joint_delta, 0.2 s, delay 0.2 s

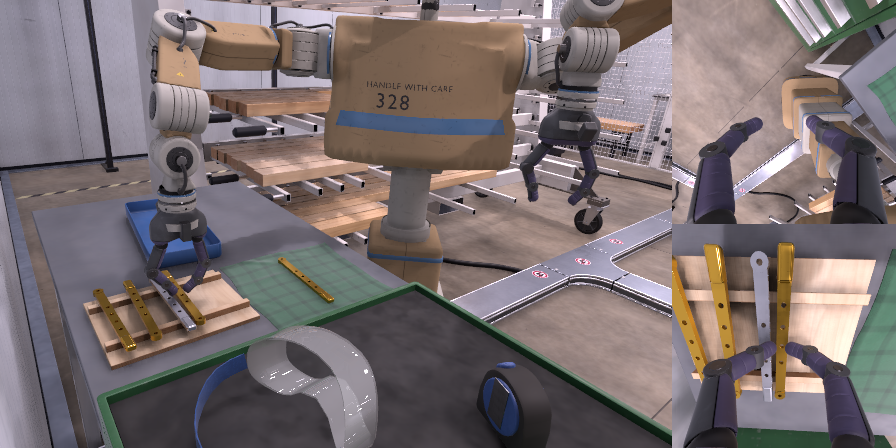R joints 98 44 -125 79 -61 9 -5, 428 -412 42, 2 -2 -100, -66 75 -3, 9, tips 0 -17 142, 0 9 144. L joints 129 31 -114 125 -69 25 -88, 318 220 223, 0 0 -100, 0 -100 0, 50, tips 0 34 146, 0 -33 147. Torso joints 571. Base. Camera 1111 -99 459, -92 -7 -37, -9 99 5

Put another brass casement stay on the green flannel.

R487495498487509513491491t500508499i500488495 L501500501500500501500499t500500500i500501500 B500500500
